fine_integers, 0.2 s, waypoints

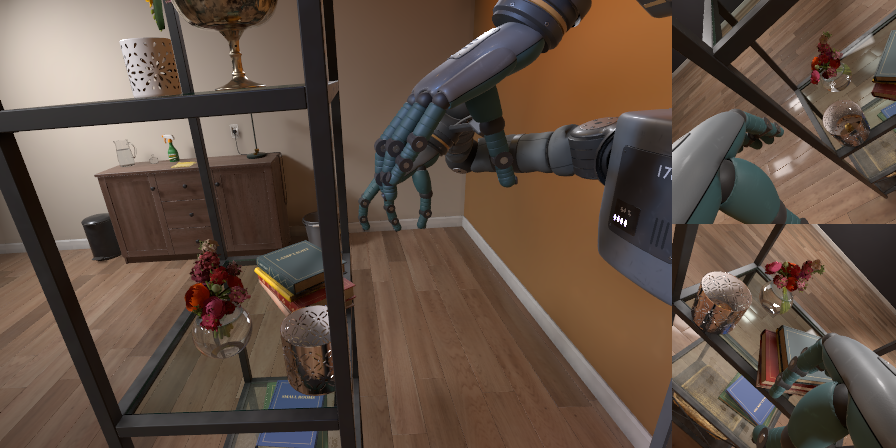R 414 -144 169, 4 2 -100, 98 20 5, 55, tips 21 11 125, 21 55 126, 4 106 125, -13 107 122, -28 104 102. L 399 101 309, 0 0 -100, -100 0 0, 96, tips 15 12 123, 21 -106 124, 4 -106 125, -13 -107 122, -28 -104 102. Camera 492 463 410, 5 -93 -36, -100 -3 -8
41368,-14412,16886,19667,24203,663,5460,2081,1091,12474,2124,5469,12576,395,10633,12532,-1254,10669,12163,-2815,10436,10223,39864,10067,30870,22249,-22159,-7,9600,1504,1198,12309,2110,-10564,12424,398,-10618,12530,-1254,-10690,12154,-2814,-10436,10222

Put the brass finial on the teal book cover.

44539,-11081,15932,19307,24412,807,5443,2107,1100,12467,2125,5453,12570,393,10631,12533,-1256,10666,12164,-2816,10434,10224,38508,12534,30829,22230,-22172,-1,9600,1504,1198,12309,2110,-10564,12424,398,-10618,12530,-1254,-10690,12154,-2814,-10436,10222
